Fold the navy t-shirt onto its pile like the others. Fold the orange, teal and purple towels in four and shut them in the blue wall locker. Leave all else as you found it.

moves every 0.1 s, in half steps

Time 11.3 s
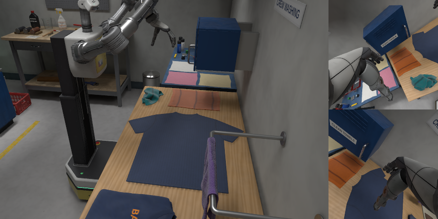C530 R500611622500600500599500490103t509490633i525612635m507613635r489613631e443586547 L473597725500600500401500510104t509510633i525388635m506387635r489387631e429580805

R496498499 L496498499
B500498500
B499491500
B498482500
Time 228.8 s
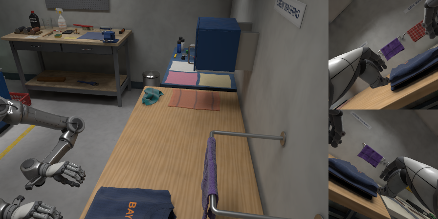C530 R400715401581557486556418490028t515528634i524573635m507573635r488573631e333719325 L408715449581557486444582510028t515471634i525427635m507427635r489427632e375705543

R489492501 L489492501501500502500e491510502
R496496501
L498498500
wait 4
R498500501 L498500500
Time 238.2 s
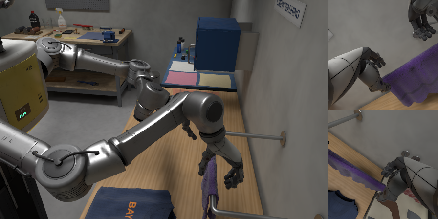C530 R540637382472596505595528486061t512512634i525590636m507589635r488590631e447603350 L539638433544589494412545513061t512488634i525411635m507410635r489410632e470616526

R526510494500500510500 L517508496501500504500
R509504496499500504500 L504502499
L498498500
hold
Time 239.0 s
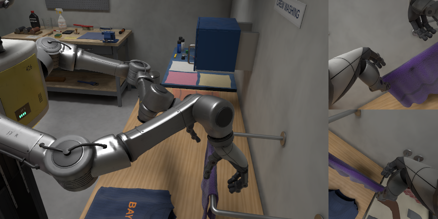C530 R542640382469595505594531486054t513516634i525587636m507586635r488587631e450601356 L541640432543590494411543513054t513484634i525414635m507413635r489413632e470616524

R485532502t501504500i500495500m500495500r500495500 L513530499t501496500i500505500m500505500r500505500
R485532502t500503500i500498500m500499500 L513530499t500494499i500504500m500502500
R483532502t501509498i500495499m500497499 L511530499t500500499i500501500
R485528502t500500499i500499500m500499500 L511528499t500497500i500502500m500502500
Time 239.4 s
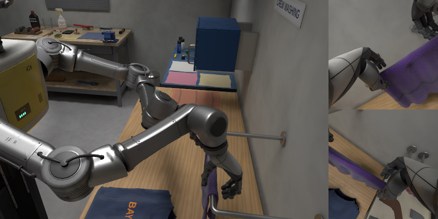C530 R539647382470595505594531486043t514523634i525582635m507582635r488583631e448606354 L544647432543590494411543513047t514480634i525418635m507416635r489417632e469620523

R489518501t500498500 L506516500t500502500i500499500m500501500
L500504502
Li500499500
hold
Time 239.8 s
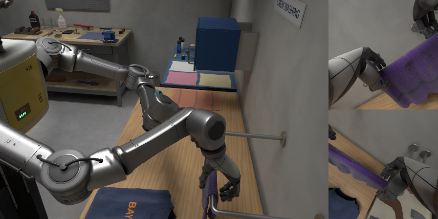C530 R539649382470595505594531486048t513518634i525583636m507582635r488583631e447608353 L545649432543590494411544513048t513481634i525417635m507418635r489417632e469621522

hold
hold
hold
R495496503
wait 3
Rt501503500i500496500m500496500r500496500 Lt500497500i500504500m500503500r500504500
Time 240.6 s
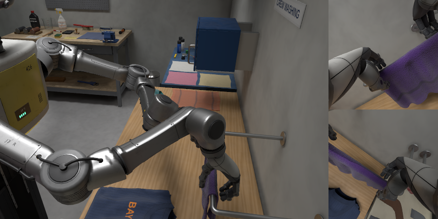C530 R539649382470595505594531486048t513518634i525583636m507582635r488583631e447608353 L545649432543590494411544513048t513481634i525417635m507418635r489417632e469621522

Rt501505500i500495500m500495500r500495500 Lt501496500i500505500m500505500r500506500
Ri500495500m500495500r500495500 Lt501496500i500505500m500505500
Rt501504500i500495500m500495500r500495500 Lt501496500i500505500m500505500r500506500
Rt501504500i500495500m500495500r500495500 Li500505500m500505500r500506500
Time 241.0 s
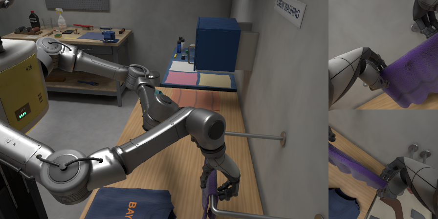C530 R539649382470595505594531486037t514523634i525577636m507576635r489577631e447608353 L545649432543590494411544513038t514477634i525423635m507423635r489423632e469621522

Ri500494500m500495500r500495500 Lt500497501i500505500m500505500r500506500
Rt501504500i500494500m500495500r500495500 Lt500497501i500505500m500505500r500506500
Rt501504500i500494500m500495500r500495500 Lt501496500i500505500m500505500r500506500
Ri500494500m500495500r500495500 Lt501494500i500505500m500505500r500506500
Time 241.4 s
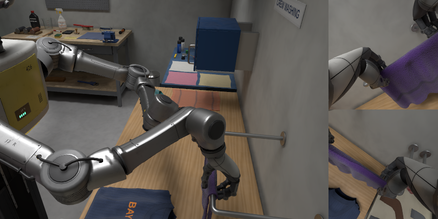C530 R539649382470595505594531486026t515528634i525570636m507570636r489571631e447608353 L545649432543590494411544513028t515473634i525429636m507429635r489430632e469621522

Rt501504501i500494500m500494500r500495500 Lt501494500i500506500m500505500r500507499
Rt501504500i500493499m500494499r500494500 Li500506500m500506500r500508499
Rt501505500i500492499m500493499r500494500 Lt501495500i500507500m500506500r500508499
Rt501506500i500492499m500493499r500493499 Lt501494500i500508499m500507499r500502499
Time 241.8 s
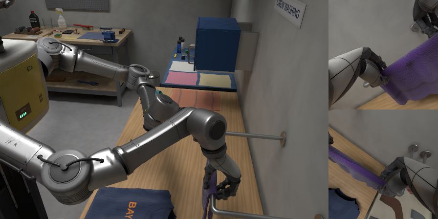C530 R539649382470595505594531486020t515531635i525566636m507567636r488567632e447608353 L546649432543590494411544513020t515469635i526433637m507433637r489433633e469621522

Ri499497499m500498499r500497499 Lt501493500i499504499m500508499
Rt501505499i499493498m499496498r500496499 Lt501494499i499507498m500505498r500505498
R491498502t501511497i498490497m499493497r500496498 Lt501489497i498511497m499507497r500504499
Rt502515496i498487497m500491498 Lt502484495i498514496m499509496
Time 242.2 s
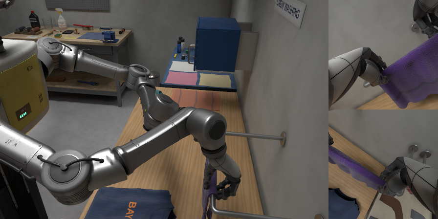C530 R539649382470595505594531486019t515531635i526566637m506567636r488567633e447608353 L546649432543590494411544513019t515468635i526433637m507433637r488433632e469621522

Rt502515495i498487496m500492497 Lt502484495r500504498
Rt502515496 Lt502484495
Rt502515496 Lt502484496
Rt502515496r500497499 Lt502484496r500503499
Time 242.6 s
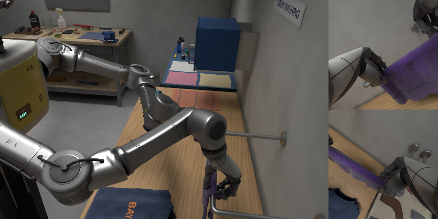C530 R539649382470595505594531486018t515531635i525565637m507566636r488567632e447608353 L546649432543590494411544513018t515468635i526434637m507434637r488433632e469621522

Rt502515496 L491500502500500500500t502484496
Rt502515496 Lt502484496
Rt502515496 Lt502484496
Rt502515496 Lt502484496
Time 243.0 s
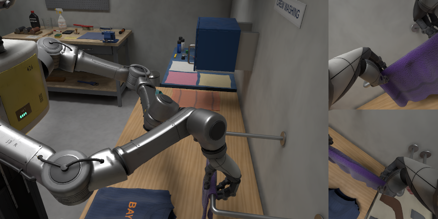C530 R539649382470595505594531486018t515531635i525565637m507566636r488567632e447608353 L546649432544590494411544513018t515468635i526434637m507434637r488433632e469621522

Rt502515496 Lt502484496
Rt502515496 Lt502484496
Rt502515496 Lt502484496
Rt502515496 Lt502484496
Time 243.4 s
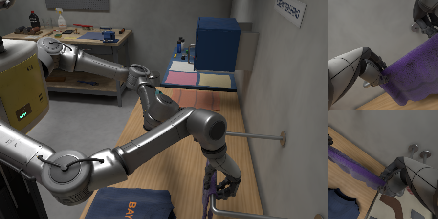C530 R539649382470595505594531486018t515531635i525565637m507566636r488567632e447608353 L546649432544590494411544513018t515467635i526434637m507434637r488433632e469621522

Rt502515496 Lt502484496
Rt502515496 Lt502484495
Rt502515496 Lt502484495
Rt502515496 Lt502484496
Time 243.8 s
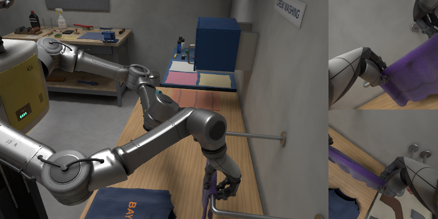C530 R539649382470595505594531486018t515531635i525565637m507566636r488567632e447608353 L546649432544590494411544513018t516467635i526434637m507434637r488433632e469621522

Rt502515496 Lt502484496
Rt502515496 Lt502484496
Rt502515496 Lt502484496
Rt502515496 Lt502484496
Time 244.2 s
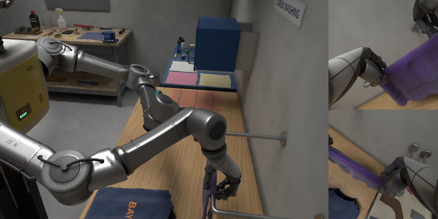C530 R539649382470595505594531486018t515531635i525565637m507566636r488567632e447608353 L546649432544590494411544513018t515467635i526434637m507434637r488433632e469621522

Rt502515496 Lt502484496
R491496502t502515496 Lt502484495
R491494502t502515496 L491498502t502484495
R493492502t502515496 L491496502t502484496
R493490502t502515496 L489494501t502484496
R494488500t502516496 Lt502484496
